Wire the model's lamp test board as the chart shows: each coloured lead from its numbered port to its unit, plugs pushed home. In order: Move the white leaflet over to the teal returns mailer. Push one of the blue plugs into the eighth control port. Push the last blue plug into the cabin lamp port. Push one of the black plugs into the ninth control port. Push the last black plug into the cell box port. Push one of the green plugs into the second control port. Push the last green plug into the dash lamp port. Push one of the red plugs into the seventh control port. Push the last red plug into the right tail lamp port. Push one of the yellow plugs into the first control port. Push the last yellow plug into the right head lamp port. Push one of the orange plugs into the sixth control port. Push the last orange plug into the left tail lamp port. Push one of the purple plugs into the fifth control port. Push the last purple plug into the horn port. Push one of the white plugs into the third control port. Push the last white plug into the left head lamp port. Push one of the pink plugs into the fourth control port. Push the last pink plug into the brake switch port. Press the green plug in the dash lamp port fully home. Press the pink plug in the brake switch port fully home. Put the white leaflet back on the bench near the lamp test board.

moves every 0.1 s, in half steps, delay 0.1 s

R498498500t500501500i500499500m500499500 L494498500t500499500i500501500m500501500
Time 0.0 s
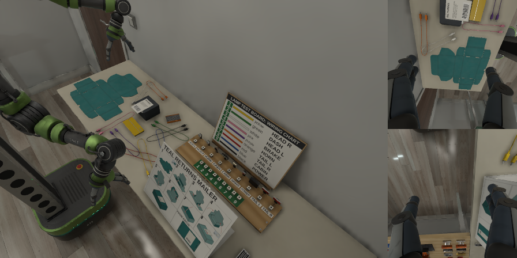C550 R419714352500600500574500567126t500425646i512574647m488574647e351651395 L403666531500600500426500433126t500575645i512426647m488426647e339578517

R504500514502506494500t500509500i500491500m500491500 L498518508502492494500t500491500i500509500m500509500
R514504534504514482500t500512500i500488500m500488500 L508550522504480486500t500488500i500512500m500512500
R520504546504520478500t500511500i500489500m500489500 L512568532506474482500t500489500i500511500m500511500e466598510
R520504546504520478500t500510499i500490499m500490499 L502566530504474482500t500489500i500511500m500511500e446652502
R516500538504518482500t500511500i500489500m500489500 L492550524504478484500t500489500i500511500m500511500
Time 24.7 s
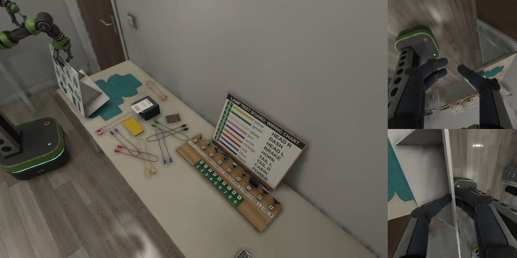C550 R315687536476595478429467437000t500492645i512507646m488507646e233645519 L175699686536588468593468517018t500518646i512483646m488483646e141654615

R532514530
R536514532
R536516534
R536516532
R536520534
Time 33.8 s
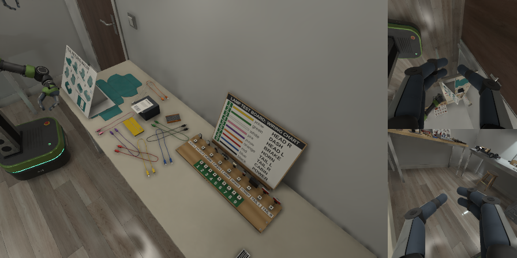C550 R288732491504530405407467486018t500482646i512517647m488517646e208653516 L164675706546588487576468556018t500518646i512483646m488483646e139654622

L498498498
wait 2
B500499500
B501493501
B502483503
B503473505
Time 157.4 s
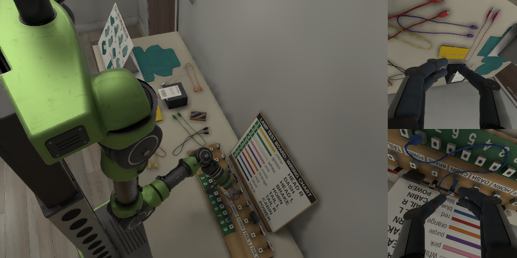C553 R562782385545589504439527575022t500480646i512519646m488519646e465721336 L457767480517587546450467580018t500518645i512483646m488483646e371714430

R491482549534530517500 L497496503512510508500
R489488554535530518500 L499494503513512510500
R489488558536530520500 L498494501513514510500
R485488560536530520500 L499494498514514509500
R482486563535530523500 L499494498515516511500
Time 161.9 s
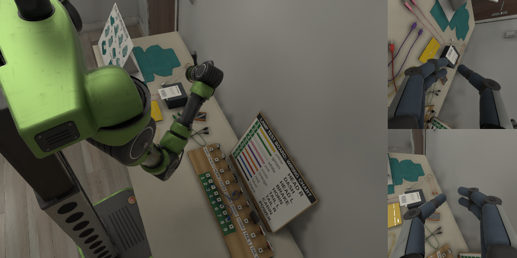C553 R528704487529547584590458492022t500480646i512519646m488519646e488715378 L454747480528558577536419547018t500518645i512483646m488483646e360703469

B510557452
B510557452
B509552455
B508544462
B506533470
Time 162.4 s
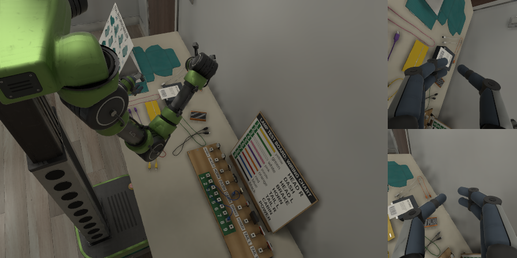C553 R532704497542547577588458478022t500480646i512519646m488519646e476715394 L458747502540558571543420542018t500518645i512483646m488483646e365703504

B503520482
hold
hold
hold
hold
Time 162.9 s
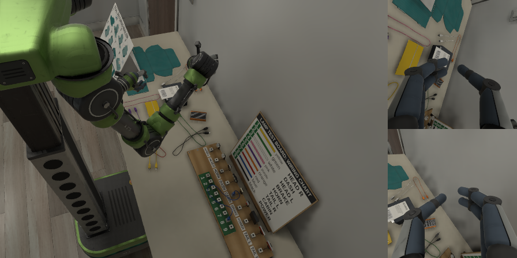C553 R535704497546547576587458474022t500480646i512519646m488519646e472716399 L461747506543558569545420539018t500518645i512483646m488483646e369704517

hold
hold
hold
hold
hold
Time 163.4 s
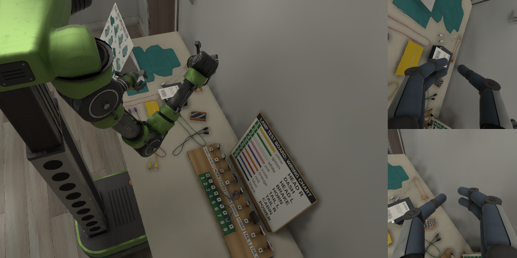C553 R535704498545547576587458474022t500480646i512519646m488519646e472715399 L460747507543558569545420540018t500518645i512483646m488483646e368703516

hold
hold
hold
hold
R499500498 L499500498
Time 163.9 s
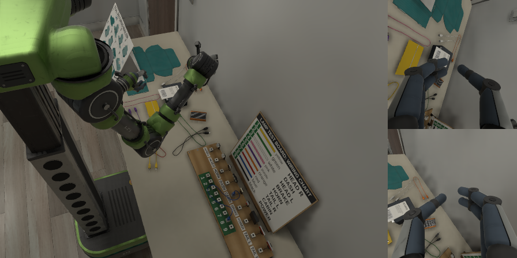C553 R535704498545547576587458474022t500480646i512519646m488519646e472715399 L460747506543558569545420539018t500518645i512483646m488483646e368703516

R499508496e500510500 L499508498e500510500
R499522496e500522500 L499522496e500524500
R499538496e500540500 L499538496e500540500
R499552496e499552498 L499552496e500552500
R499566498e497558497 L499566498e501558497
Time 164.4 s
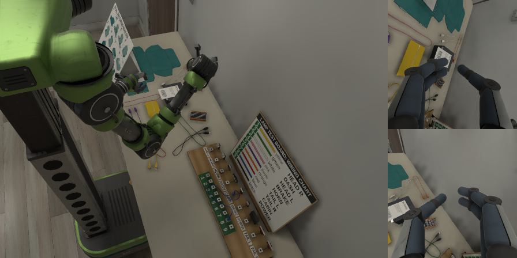C553 R535708498545547576587458474022t500480646i512519646m488519646e472718399 L460751506543558569545420539018t500518645i512483646m488483646e368706516

R499566498e497560497 L499566498e501560497
R497564497e497560497 L499564498e501560497
R497558497e499558498 L499560496e500558500
R497554497e500558500 L497556497e500556500
R499554498e501556502 L497554499e500556500
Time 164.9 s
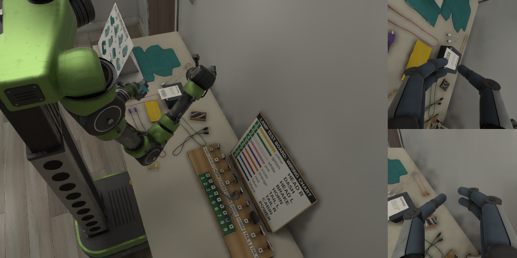C553 R534721498545547576587458474022t500480646i512519646m488519646e472730398 L461764506543558569544420539018t500518645i512483646m488483646e368718516

R499554498e501556502 L497554499e498556501
R499554498e501556502 L499554498e499558498
R499556496e500558500 L499556498e499558498
R499556496e500558500 L499556498e499558498
R499556496e500558500 L499556498e500558500
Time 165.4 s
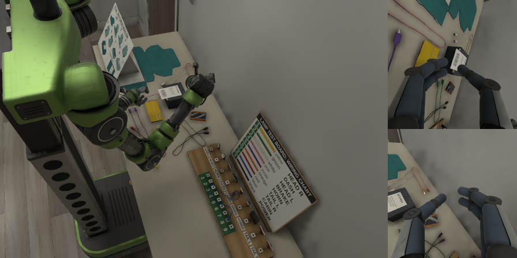C553 R534732498545547576587458474022t500480646i512519646m488519646e472741399 L460775506543558569545420539018t500518645i512483646m488483646e368729516

R499554498e501558502 L499556496e500558500
R499550498e503556503 L499552496e500558500
R499542498e506554504 L499542498e499554503
R499528498e504540505 L499528498e496540501
hold
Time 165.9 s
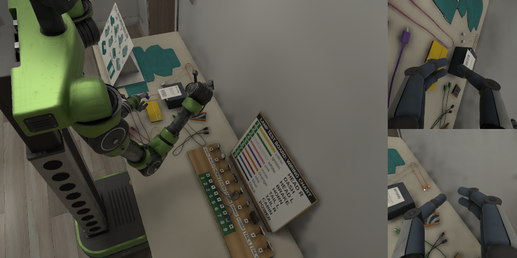C553 R535742498545547576587458474022t500480646i512519646m488519646e472752399 L460785506543558569545420539018t500518645i512483646m488483646e368740516

hold
hold
hold
R518516465504512500500t500502499i500499500m500499500
R538530433508524503500t500506498i500496499m500496499
R551544400512536504500t500502500i500499500m500499500
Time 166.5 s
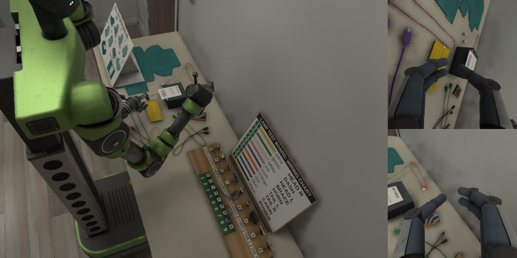C553 R536744496547546575586458472020t500481645i512518646m488518646e472755399 L460786506543558569545420540018t500518645i512483646m488483646e368743516

R548548387512540504500t500505499i500497499m500496499
R535552381512542504500t500498501i500501501m500501501
R517556384510544503500
R487564402505546502500i500501501
R462574425501548504500
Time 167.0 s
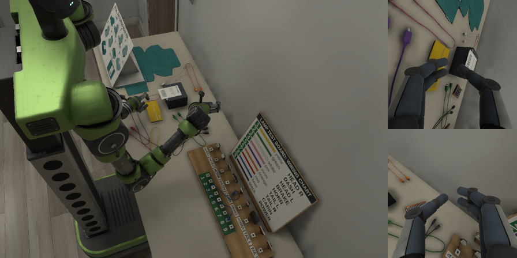C553 R544754475565543563576464446017t500482645i512517647m488517647e461760385 L460786506543558569545420539018t500518645i512483646m488483646e368743516

R441584465497548503500
R434594500492548501500
R436604529489546500500
R447612545487546501500
R461620548489544500500
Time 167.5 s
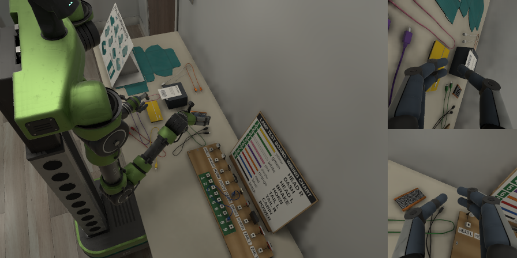C553 R534772470581546537556462426018t500482645i512517647m488517647e446761373 L460786506543558569544420539018t500518645i512483646m488483646e368743516

R477620546490542497500
R500612528495530498500
R519592510
R523562498
R515532494
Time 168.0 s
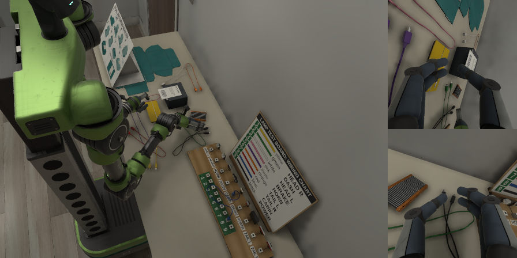C553 R533794476587547516538458418018t500482645i512517647m488517647e449761377 L460786506543558569545420540018t500518645i512483646m488483646e368743516

R507512495500500500500
hold
R499500498
hold
R501502497
R511514496
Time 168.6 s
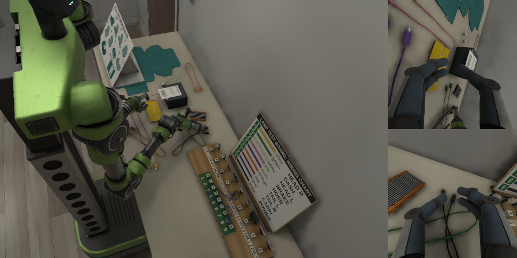C553 R534797476587547516538458418018t500482645i512517647m488517647e449761377 L460786506543558569545420539018t500518645i512483646m488483646e368743516

R524530495
R531536492
R531532492
R523524493
R510522494
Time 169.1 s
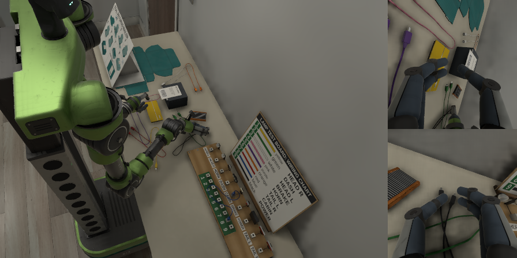C553 R539801475587546516538458417017t500483645i512517647m488517647e450761379 L460786506543558569545420539018t500518645i512483646m488483646e368743516

R504524494
R502526495t500495502
Rt500493503
hold
Rt500490504
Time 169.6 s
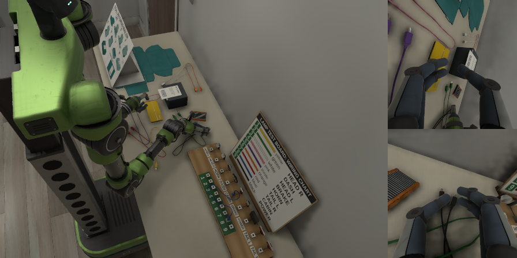C553 R539802476587545517537459417012t500488643i512517647m488517647e451761380 L460786506543558569544420539018t500518645i512483646m488483646e368743516

R503522490t500488505
Rt500486505
Rt500485505
R503522490t500484505
R503514492t500483505
R503508492t500482505
Rt500482504
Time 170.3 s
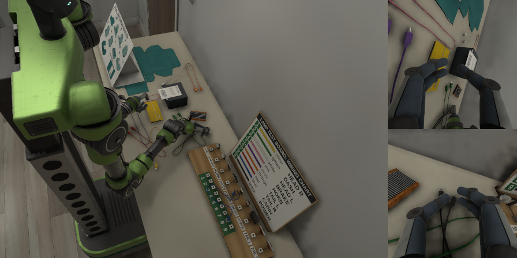C553 R539802475587545517538459417014t500486645i512517647m488517647e451761379 L460786506543558569544419539018t500518645i512483646m488483646e368743516

R502508495t500482504
Rt500483503
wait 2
R499514498
R499514498
R499510498
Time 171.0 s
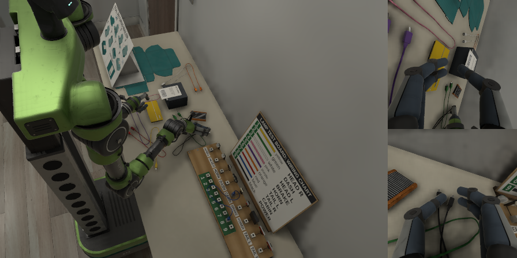C553 R540801475587546516537458417020t500480646i512517647m488517647e451761379 L460786506543558569544420539018t500518645i512483646m488483646e368743516

R499506498t500487503
Rt500488502
Rt500489502
Rt500490502
Rt500491502
Rt500492502
Rt500493502
Rt500494501
R499508498t500495501
R499506496
Rt500496501
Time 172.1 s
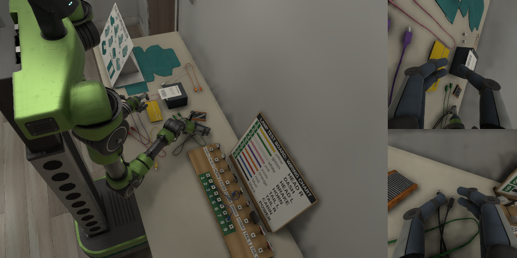C553 R540800475587546516537458417022t500478646i512517647m488517647e451761379 L460786506543558569544420539018t500518645i512483646m488483646e368743516

R499504496
Rt500497501
Rt500498501
hold
Rt500499500
Rt500499500
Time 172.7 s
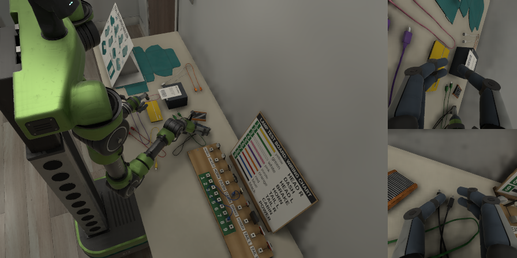C553 R540800475587546516537458417021t500479647i512517647m488517647e451761379 L460786506543558569544420539018t500518645i512483646m488483646e368743516

Rt500500499
hold
Rt500501500
hold
R497494499
R495484498
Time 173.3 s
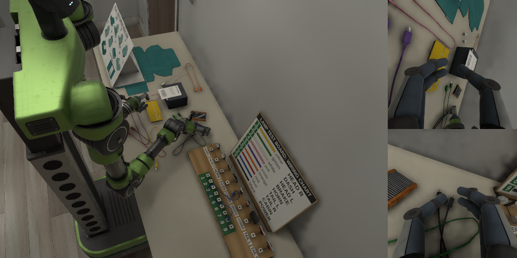C553 R540801475587547516538458417019t500481645i512517647m488517647e451761379 L460786506543558569544420539018t500518645i512483646m488483646e368743516

R479476502
R460470507t500501500
R460478507
R471486503
hold
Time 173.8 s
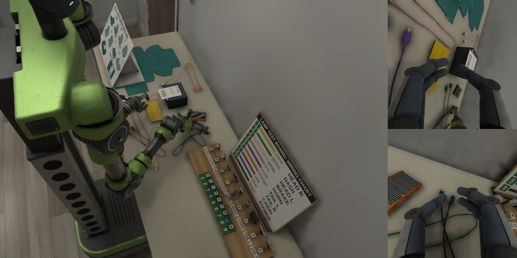C553 R536797476587547516538458418019t500481646i512517647m488517647e450761378 L460786506543558569545420539018t500518645i512483646m488483646e368743516

hold
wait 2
R500498500
R502498499
hold
hold
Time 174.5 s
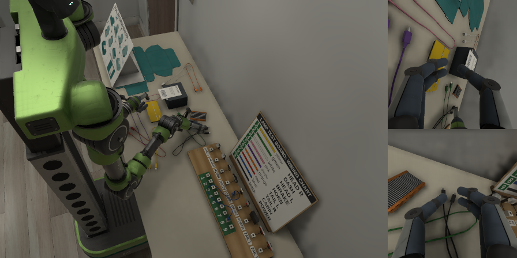C553 R534796476587547516538458418018t500482646i512517647m488517647e449761377 L460786506543558569545420539018t500518645i512483646m488483646e368743516

hold
hold
R489486511500488500500
R479474523500474500500
R473464534500464500500
R473468536500460500500
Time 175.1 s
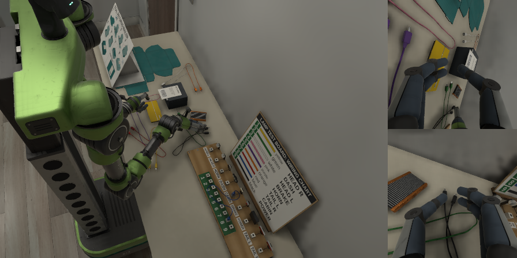C553 R533795477586547520542458420018t500482646i512517647m488517647e449761377 L460786506543558569545420539018t500518645i512483646m488483646e368743516

R495496526500470500500
R516528513
R523536504
hold
hold
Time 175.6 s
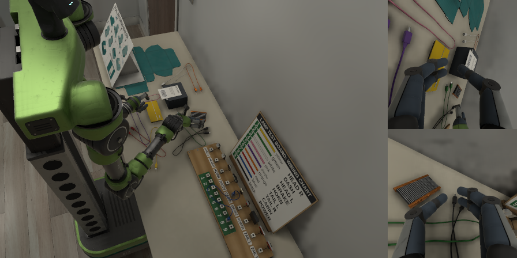C553 R532795482581547535555457428018t500482646i512517647m488517647e450761378 L460786506543558569545420539018t500518645i512483646m488483646e368743516

hold
hold
R506508493500490500500
R513516489500482500500
R519524484500474500500
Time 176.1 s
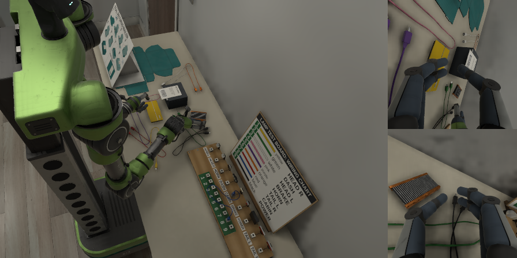C553 R534797482580547537557457430018t500482646i512517647m488517647e450761378 L460786506543558569544420539018t500518645i512483646m488483646e368743516

R522524485500472500500
R525524488502478499500
R526522494
R521520498
R511518500
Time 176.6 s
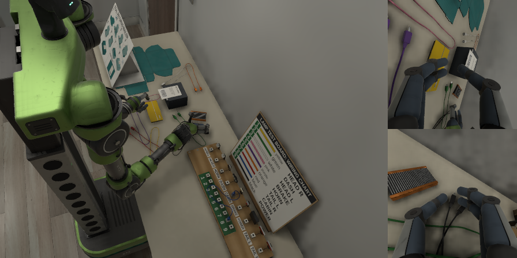C553 R538802481574547548567458439018t500482646i512517647m488517647e451761378 L460786506543558569545420539018t500518645i512483646m488483646e368743516

R504516500
R499514498
hold
hold
hold
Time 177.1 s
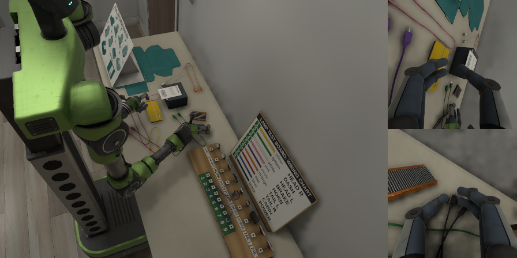C553 R539804481574546549567458438016t500484645i512517647m488517647e452761379 L460786506543558569544420539018t500518645i512483646m488483646e368743516

Rt500499501m500491500
Rt500509500m500481492
Rt500519495m500481492
hold
Rm500481490
hold
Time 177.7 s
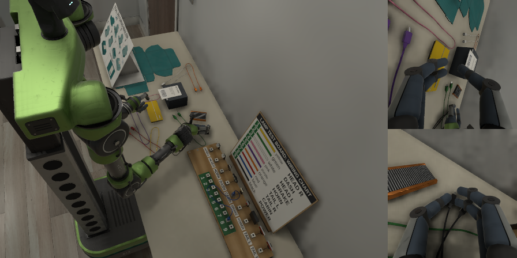C553 R539805481574546549567458439006t500491645i512517647m488510645e452761379 L460786506543558569544420539018t500518645i512483646m488483646e368743516

Rt500511496
hold
hold
R499486498t500511495m500480490
R499468498
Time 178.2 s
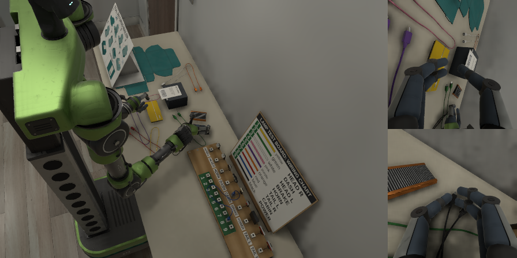C553 R539805481574546548567458439006t500491646i512517647m488510645e452761379 L460786506543558569544420539018t500518645i512483646m488483646e368743516

R499440498
R497414497501500502500
R490390495511500506500
R484374491521500511500
R477364490530498516500
